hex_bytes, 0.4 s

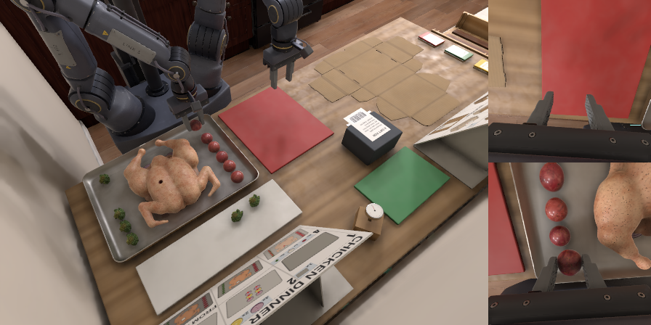R -204 676 633, 0 100 -1, -83 0 -56, 37. L 77 607 736, -1 100 -1, -83 -1 -56, 49. Base. Camera 742, -6 82 57, 100 7 0

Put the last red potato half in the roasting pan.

765774A077E97FF8048DF8027907E38077ED8038EA800800800
